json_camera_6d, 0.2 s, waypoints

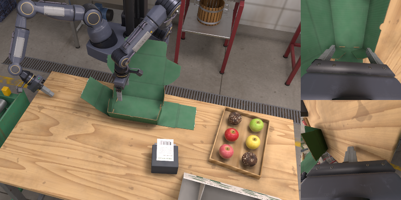R -546 -32 1603, 71 58 41, -66 34 67, 0. L -136 -47 1467, -2 64 77, -25 74 -62, 100. Base. Camera 1246, 2 -64 -77
{"right": {"position": [-0.546, -0.032, 1.603], "rotation": [-0.247, 0.744, -0.621, -0.665, 0.337, 0.667], "gripper": 0.000}, "left": {"position": [-0.136, -0.047, 1.467], "rotation": [0.969, 0.203, -0.143, -0.247, 0.744, -0.621], "gripper": 0.100}, "base": [0.000, 0.000, 0.000]}

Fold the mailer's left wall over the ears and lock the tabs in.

{"right": {"position": [-0.546, -0.032, 1.604], "rotation": [-0.247, 0.744, -0.621, -0.666, 0.336, 0.666], "gripper": 0.000}, "left": {"position": [-0.137, -0.047, 1.467], "rotation": [0.969, 0.202, -0.143, -0.247, 0.744, -0.621], "gripper": 0.100}, "base": [-0.001, 0.022, 0.009]}
